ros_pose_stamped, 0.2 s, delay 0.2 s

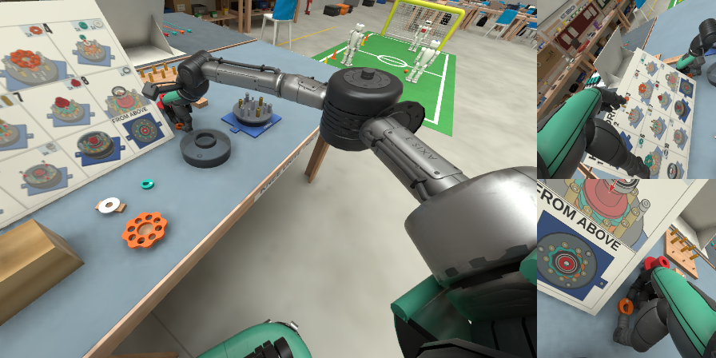R 738 -53 796, 0 0 -100, 90 43 0, 12, tips 17 27 107, 18 64 108, 6 43 74, -10 40 66, -21 39 60. L 530 256 1113, 17 -6 -98, -92 34 -18, 96, tips 15 12 123, 21 -106 124, 4 -106 125, -13 -107 122, -28 -104 102. Base. Head -26 35. Camera 195 -39 1168, 55 -36 -75, -42 -90 12
right_pose: {position: {x: 0.7378, y: -0.0534, z: 0.7962}, orientation: {x: -0.533, y: -0.846, z: 0.001, w: 0.001}}
right_gripper: {position: 0.0123}
right_thumb: {thumb_x: 0.0174, thumb_y: 0.0266, thumb_z: 0.1065}
right_index: {index_x: 0.0176, index_y: 0.0644, index_z: 0.1078}
right_middle: {middle_x: 0.0064, middle_y: 0.0433, middle_z: 0.0742}
right_ring: {ring_x: -0.0098, ring_y: 0.0402, ring_z: 0.0662}
right_little: {little_x: -0.0212, little_y: 0.0389, little_z: 0.0596}
left_pose: {position: {x: 0.5304, y: 0.2560, z: 1.1134}, orientation: {x: -0.570, y: 0.817, z: -0.072, w: 0.053}}
left_gripper: {position: 0.0960}
left_thumb: {thumb_x: 0.0151, thumb_y: 0.0120, thumb_z: 0.1231}
left_index: {index_x: 0.0211, index_y: -0.1057, index_z: 0.1242}
left_middle: {middle_x: 0.0040, middle_y: -0.1062, middle_z: 0.1253}
left_ring: {ring_x: -0.0125, ring_y: -0.1069, ring_z: 0.1216}
left_little: {little_x: -0.0281, little_y: -0.1044, little_z: 0.1022}
base: {forward: 0.0000, left: 0.0000, turn_left: 0.000}
head: {pan: -0.456, tilt: 0.611}

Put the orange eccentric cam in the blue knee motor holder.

right_pose: {position: {x: 0.7378, y: -0.0535, z: 0.7954}, orientation: {x: -0.533, y: -0.846, z: 0.002, w: 0.001}}
right_gripper: {position: 0.0000}
right_thumb: {thumb_x: 0.0174, thumb_y: 0.0308, thumb_z: 0.1050}
right_index: {index_x: 0.0186, index_y: 0.0608, index_z: 0.1063}
right_middle: {middle_x: 0.0064, middle_y: 0.0434, middle_z: 0.0694}
right_ring: {ring_x: -0.0098, ring_y: 0.0401, ring_z: 0.0614}
right_little: {little_x: -0.0202, little_y: 0.0395, little_z: 0.0554}
left_pose: {position: {x: 0.5304, y: 0.2558, z: 1.1135}, orientation: {x: -0.570, y: 0.817, z: -0.072, w: 0.053}}
left_thumb: {thumb_x: 0.0150, thumb_y: 0.0120, thumb_z: 0.1231}
left_middle: {middle_x: 0.0039, middle_y: -0.1062, middle_z: 0.1253}
